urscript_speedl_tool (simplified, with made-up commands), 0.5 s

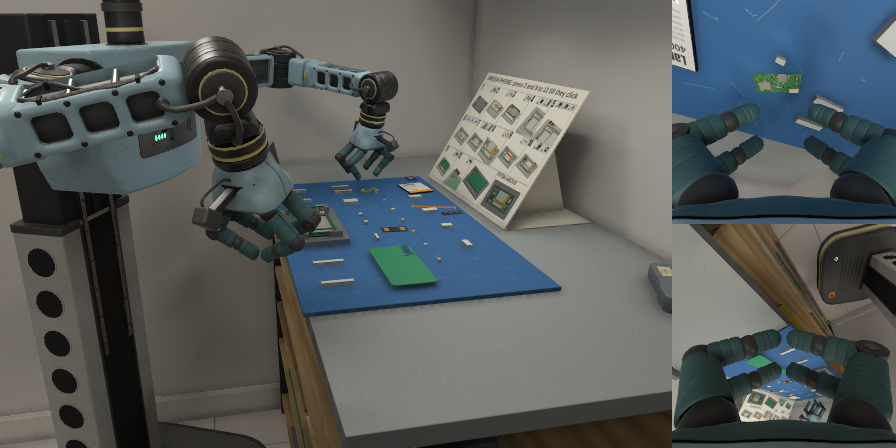R -80 262 638, 15 94 31, -91 0 42, 4, tips 19 -10 109, 19 10 109, -19 9 109, -19 -10 109. L 56 360 1360, -16 97 19, -79 -1 -62, 40, tips 19 28 113, 19 -29 113, -19 -28 113, -19 28 113. Base. Camera 401, 0 33 94, 100 1 0

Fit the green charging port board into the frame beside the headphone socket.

right: speedl(in_tool([0.000, 0.000, 0.000, 0.00, 0.00, 0.00]), a=5)
right: rq_move(246)
right: set_thumb([0.000, 0.000, 0.000])
right: set_index([0.000, 0.000, 0.000])
right: set_middle([0.000, 0.000, 0.000])
right: set_ring([0.000, 0.000, 0.000])
left: speedl(in_tool([0.001, -0.001, 0.001, 0.01, 0.00, -0.01]), a=5)
left: rq_move(163)
left: set_thumb([0.000, 0.000, 0.000])
left: set_index([0.000, 0.000, 0.000])
left: set_middle([0.000, 0.000, 0.000])
left: set_ring([0.000, 0.000, 0.000])
set_base([0.000, 0.000, 0.000])
